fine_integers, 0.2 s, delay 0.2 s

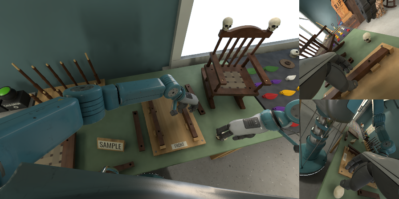R 327 -272 876, 1 1 -100, -2 100 1, 35, tips 15 22 125, 24 72 126, 7 71 126. L 466 -128 808, 0 -1 -100, -34 94 0, 34, tips 15 -23 124, 24 -72 125, 6 -71 125. Base. Camera 122 8 1399, 55 6 -84, 12 -99 0
32655,-27189,87572,-301,31316,197,3454,1537,2191,12479,2422,7159,12591,665,7130,12579,46591,-12784,80768,5488,-30900,75,3391,1512,-2258,12386,2361,-7158,12494,645,-7139,12513,0,0,0

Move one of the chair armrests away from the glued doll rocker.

32651,-27165,87552,-300,31315,195,3452,1552,2166,12481,2419,7215,12587,661,7187,12574,46050,-12080,84359,5492,-30874,65,3930,1512,-1958,12386,2361,-7458,12494,645,-7439,12513,-6,26,2
